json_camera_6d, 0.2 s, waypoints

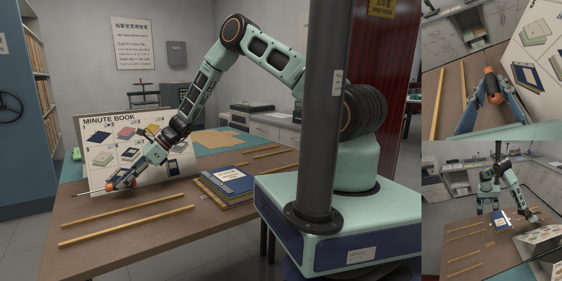R -302 144 828, -71 70 -7, -33 -24 91, 32. Base. Camera 411, -3 -96 -27
{"arm": {"position": [-0.302, 0.144, 0.828], "rotation": [-0.627, -0.668, -0.400, -0.326, -0.241, 0.914], "gripper": 0.032}, "base": [0.000, 0.000, 0.000]}

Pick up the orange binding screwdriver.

{"arm": {"position": [-0.294, 0.133, 0.823], "rotation": [-0.623, -0.618, -0.479, -0.432, -0.239, 0.870], "gripper": 0.000}, "base": [0.000, 0.000, 0.000]}
